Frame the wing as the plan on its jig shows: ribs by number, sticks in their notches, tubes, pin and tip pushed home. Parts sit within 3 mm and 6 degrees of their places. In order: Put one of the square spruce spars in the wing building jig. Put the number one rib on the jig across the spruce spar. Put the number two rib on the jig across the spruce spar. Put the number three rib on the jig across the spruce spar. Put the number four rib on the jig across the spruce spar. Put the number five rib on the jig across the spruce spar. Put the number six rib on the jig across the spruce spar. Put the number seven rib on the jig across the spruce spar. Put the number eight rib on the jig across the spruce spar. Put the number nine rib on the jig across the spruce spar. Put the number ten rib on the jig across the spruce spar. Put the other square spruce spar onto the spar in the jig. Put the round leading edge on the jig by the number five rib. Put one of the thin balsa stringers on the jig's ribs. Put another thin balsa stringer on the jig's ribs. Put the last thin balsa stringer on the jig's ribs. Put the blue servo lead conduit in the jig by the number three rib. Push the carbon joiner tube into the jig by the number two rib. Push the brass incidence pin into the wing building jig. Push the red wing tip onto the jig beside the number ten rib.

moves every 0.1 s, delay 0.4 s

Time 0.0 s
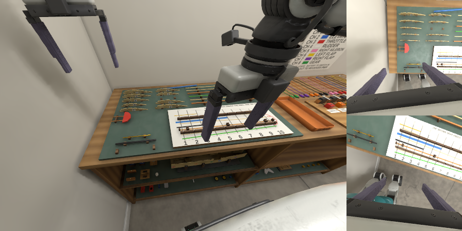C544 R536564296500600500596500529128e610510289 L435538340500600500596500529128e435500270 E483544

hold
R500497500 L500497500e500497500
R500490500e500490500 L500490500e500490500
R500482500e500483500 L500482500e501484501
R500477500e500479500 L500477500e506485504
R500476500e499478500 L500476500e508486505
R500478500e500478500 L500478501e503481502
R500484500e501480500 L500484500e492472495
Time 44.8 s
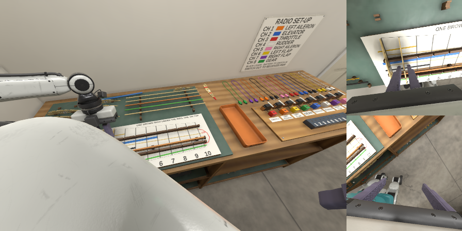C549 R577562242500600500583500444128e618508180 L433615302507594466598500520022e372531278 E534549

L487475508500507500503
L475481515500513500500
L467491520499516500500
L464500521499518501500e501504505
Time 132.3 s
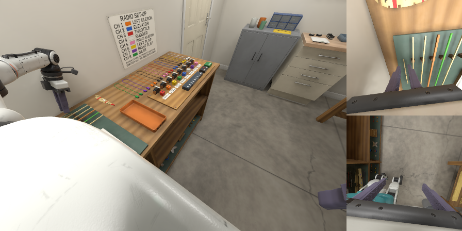C549 R577562242500600500583500444128e618508180 L351616354482594471587501450025e384537303 E534549

hold
hold
L500500501500500500475
hold
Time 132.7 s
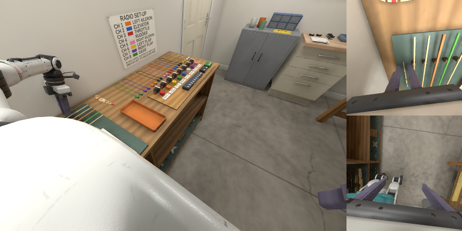C549 R577562242500600500583500444128e618508180 L351621353483594470587500451025e385538304 E534549

L500500500
hold
hold
hold
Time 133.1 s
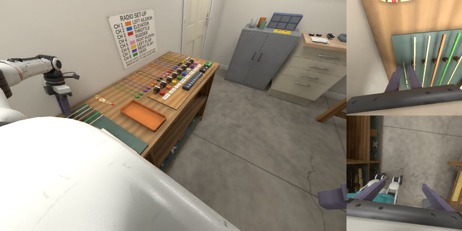C549 R577562242500600500583500444128e618508180 L351621353483594470587500451025e385538304 E534549

hold
hold
L500500500500500500522
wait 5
L498499496
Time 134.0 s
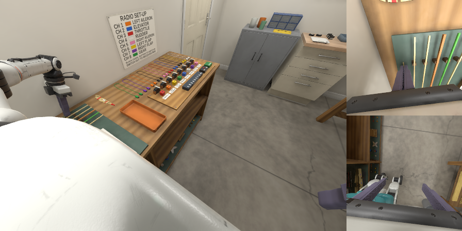C549 R577562242500600500583500444128e618508180 L351621353483594470587500451002e385538304 E534549

L493498488
L490497482
L490497481
L492498486
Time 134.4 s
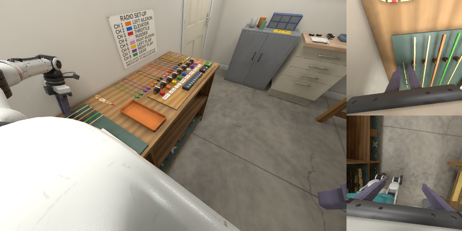C549 R577562242500600500583500444128e618508180 L351621353483594470587500451024e385538304 E534549

L496499493
hold
L500500499
hold
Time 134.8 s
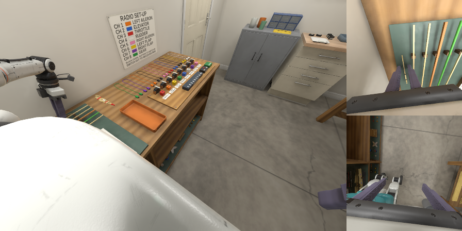C549 R577562242500600500583500444128e618508180 L348620347482594470587501450024e380535298 E534549

hold
hold
hold
L500502502
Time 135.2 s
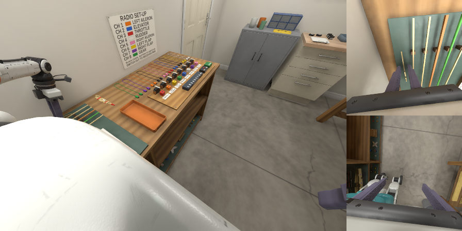C549 R577562242500600500583500444128e618508180 L346620345483594470587500451024e379534296 E534549

L501504503
hold
L500501500
L499500499500500500476
hold
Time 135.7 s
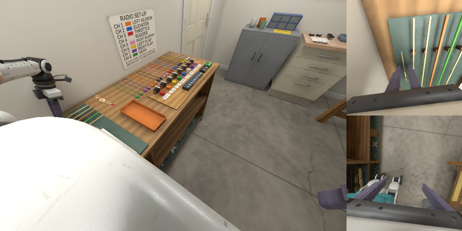C549 R577562242500600500583500444128e618508180 L347620345483594470587500451024e380535297 E534549

hold
hold
hold
hold
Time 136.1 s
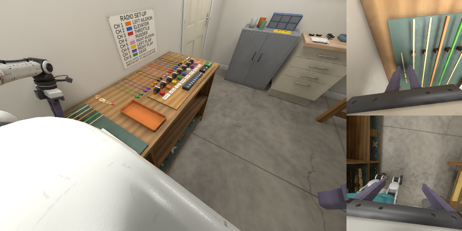C549 R577562242500600500583500444128e618508180 L347621345483594470587500451024e380535297 E534549

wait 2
L500487500
L501473500
L505462497500498500500e493498489
L510459494499494500500e493499488
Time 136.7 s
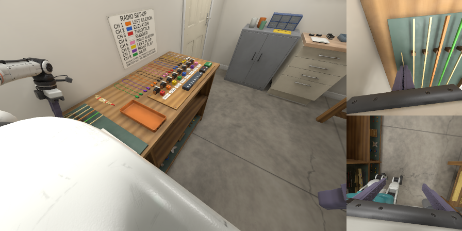C549 R577562242500600500583500444128e618508180 L347621345483594470587500451002e380535297 E534549

L520472489499489500500
L529489484499484499500
L533498481499482499500
L535500481500481499500
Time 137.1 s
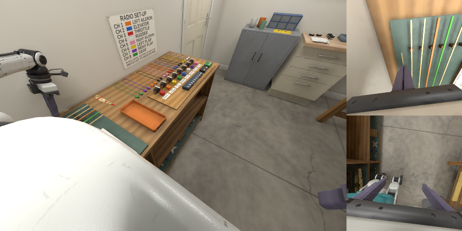C549 R577561242500600500583500444128e618508180 L347610345483594470587501451002e378533293 E534549

L535501481500481499500
L535501481499482499500
L535500481499482499500
L535500482500481499500e495501484
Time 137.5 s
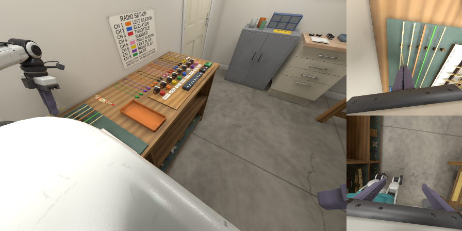C549 R577562242500600500583500444128e618508180 L358603339489594467596501471002e375532287 E534549

L535500482500481499500e495504482
L535500482499481499500
L535501482499482499500
L534501483500482499500
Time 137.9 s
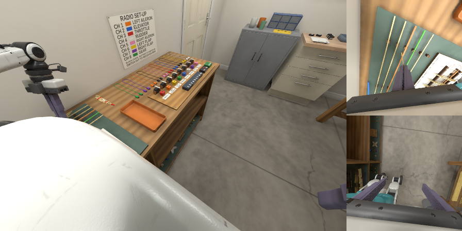C549 R577562242500600500583500444128e618508180 L373603331498594466600501498002e372531279 E534549

L534500483500482499500
L534500483500482499500
L534500483500481499500e498502482
L534499483500481499500e498504481
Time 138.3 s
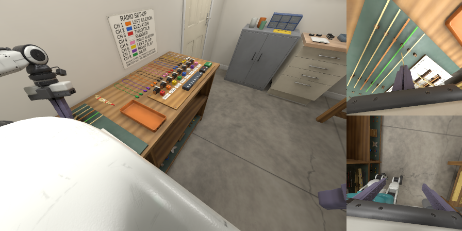C549 R577562242500600500583500444128e618508180 L389603323508594467597501526002e370532271 E534549

L533499483500482499500
L533500483499482499500
L532500483499482499500
L531501485500483499500
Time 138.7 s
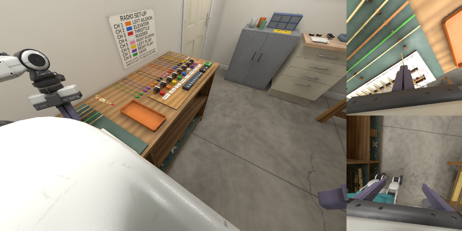C549 R577562242500600500583500444128e618508180 L404603315517594471585500552002e369531263 E534549

L527507487500485499500e501502489
L520514490500489500500e500503493
L510518495500494500500e500503498
L503519499
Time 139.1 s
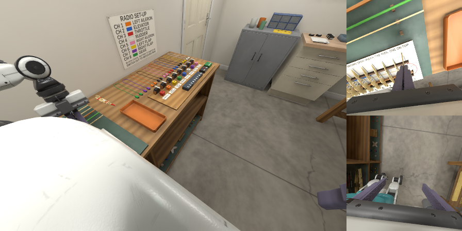C549 R577562242500600500583500444128e618508180 L418603307525594477568500573002e369531256 E534549

L500513500
L500506500
L500502500
hold
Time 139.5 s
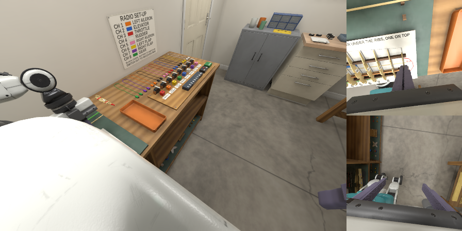C549 R577562242500600500583500444128e618508180 L427608303529594481555500584002e369532253 E534549

hold
hold
hold
L499501500
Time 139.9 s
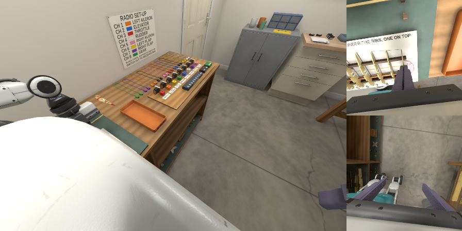C549 R577562242500600500583500444128e618508180 L427612303529594481555500584002e369531254 E534549

L499503501
L499503501
L499502500
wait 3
L501501500
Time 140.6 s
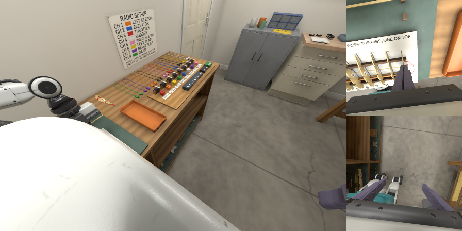C549 R577562242500600500583500444128e618508180 L427613303529594481555500584002e369531254 E534549

hold
L500501500
L500501500
L500502500
L500503500
hold
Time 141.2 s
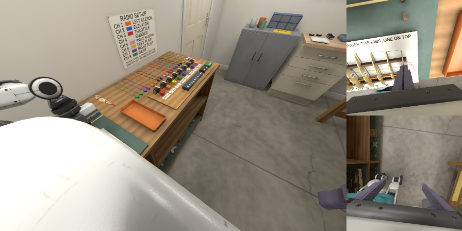C549 R577562242500600500583500444128e618508180 L427613303529594481555500584002e369531254 E534549

hold
hold
L500501500
L500502500500500500520
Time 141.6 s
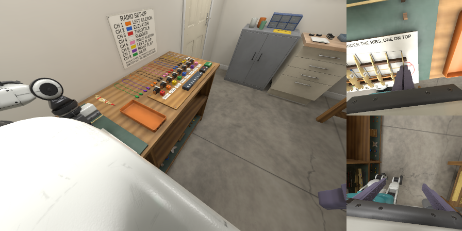C549 R577562242500600500583500444128e618508180 L427614303529594481555500584002e369531254 E534549

hold
hold
hold
L500499500
L500490500
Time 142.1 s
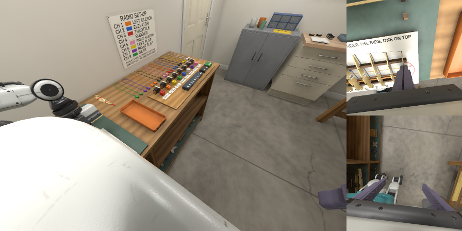C549 R577562242500600500583500444128e618508180 L427615303529594481555500584004e369531255 E534549

L500481500
L500476500
L500475499e500501493
L500479499e500503495
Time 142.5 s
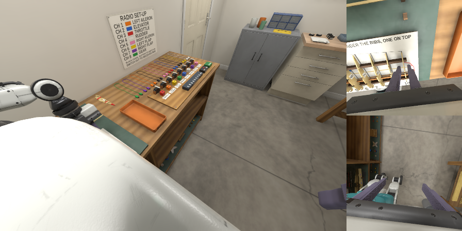C549 R577562242500600500583500444128e618508180 L427614303529594481555500584022e369531255 E534549

L500485500
L500492501
L500497501
hold
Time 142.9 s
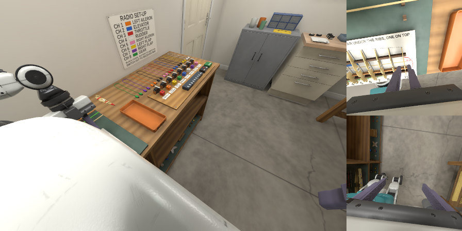C549 R577562242500600500583500444128e618508180 L427603303529594482555500584022e369531252 E534549

hold
B499500500
B490500500
B476500500
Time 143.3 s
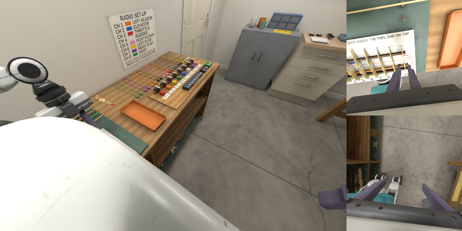C549 R577562242500600500583500444128e618508180 L427600303529594481555500584022e369531251 E534549

B462500500
B457500500
B461500500
B474500500
B490500501
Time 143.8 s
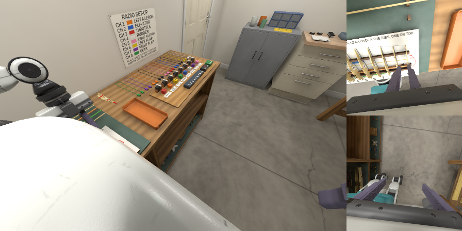C550 R577562242500600500583500444128e619508181 L427600303529594481555500584022e370531253 E534549

B501500507
B503500518
B501500530
B500500541
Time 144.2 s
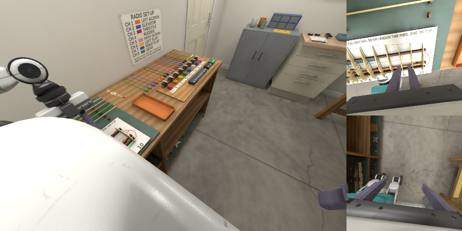C549 R578562242500600501583500444128e618508181 L427600304529594482555499584022e370531253 E534549

R499500500 L499500499 B500500551
B500500559
R500500501 B499500565
L499500499 B499500570
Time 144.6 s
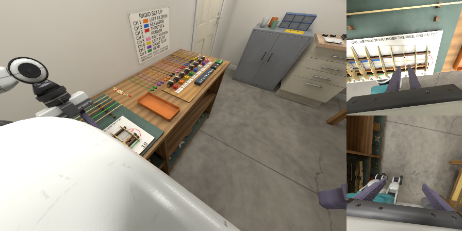C549 R577562242500600500583500444128e617508178 L427600303529594481555500584022e369531254 E534549

L499500499500499500500 B500500574
B500500576
B500500576
B500500574
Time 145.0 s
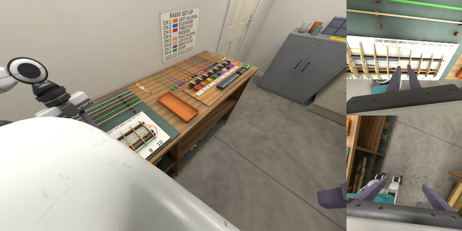C549 R577562242500600500583500444128e617508176 L427600303529594481555500584022e370531255 E534549

B500500571
B500500566
B500500559
B500500550
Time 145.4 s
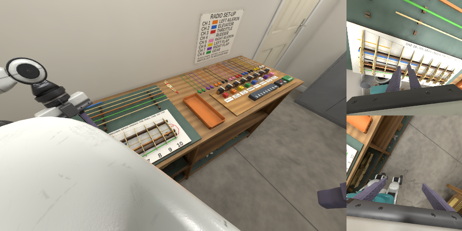C549 R577562242500600500583500444128e617508176 L427600303529594482554500584022e370531254 E534549

B500500540
B500500530
L501500501 B500500520
R500500499
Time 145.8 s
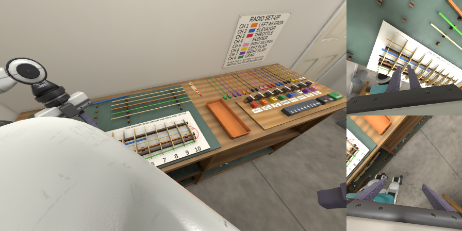C549 R577562242500600500583500444128e617508178 L427600303529594482554500584022e370531253 E534549

L501500500500501500500
hold
hold
hold
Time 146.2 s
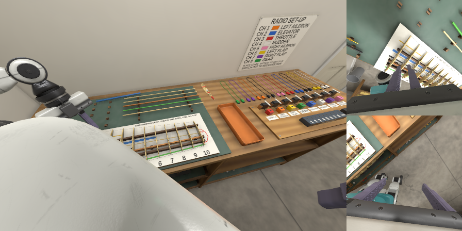C549 R577562242500600500583500444128e618508180 L427600303529594482554500584022e369531251 E534549

L505501505501504500504
L510501511502509500500
L514502516502514499500
L517503519503517499500
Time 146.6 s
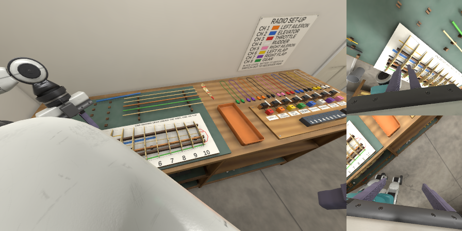C549 R577562242500600500583500444128e618508180 L427600303529594482555500584022e369531251 E534549

L518503520504517500500
L518503520504517499500
L518503521503518499500
L518503521503518499500
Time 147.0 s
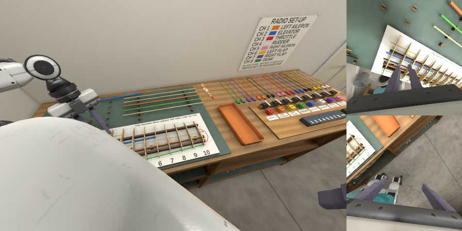C549 R577562242500600500583500444128e618508180 L432601308527594479567497574026e369531260 E534549

L519503521504518499500
L519502520504517499500
L518502520504517500500
L518503521504518500500
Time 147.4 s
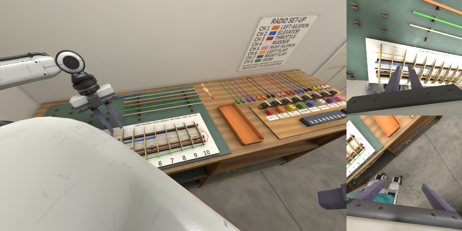C549 R577562242500600500583500444128e618508180 L440603318522595477585493552026e372533278 E534549

L518503521504518499500
L518503521504517499500
L518503521504517499500
L518503522504517499500
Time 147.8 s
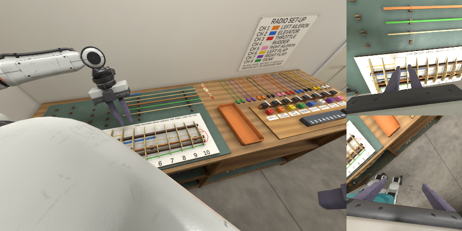C549 R577562242500600500583500444128e618508180 L448604327516596477596490527026e378534293 E534549

L518503521504518499500
L518503521504518500500
L518502521504517500500e522500522
L519502522504517499500
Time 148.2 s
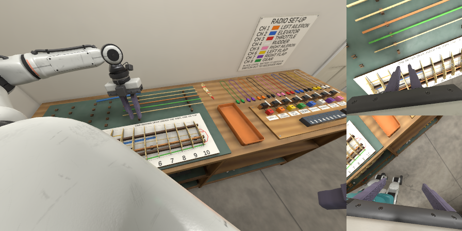C549 R577562242500600500583500444128e618508180 L456605336512597479599488500026e386536306 E534549

L519502522504518499500
L518504521503518499500
L518503522504517499500
L519503522504517499500
